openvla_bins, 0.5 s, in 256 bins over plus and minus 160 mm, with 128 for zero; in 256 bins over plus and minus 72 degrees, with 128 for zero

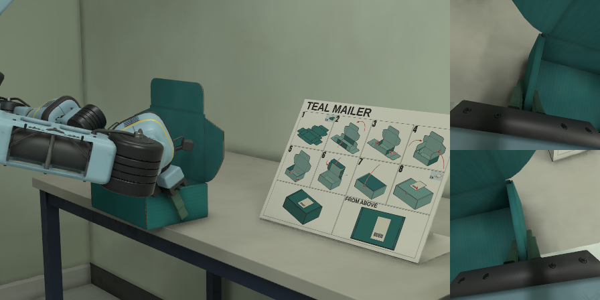R -102 140 1600, 37 82 44, 63 13 -77, 9. L -252 104 1791, 37 81 45, 64 13 -76, 10. Base. Camera 1235, -1 -98 -18

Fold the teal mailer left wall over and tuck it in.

128 119 127 128 128 128 2 128 117 126 128 128 128 0 128 128 128
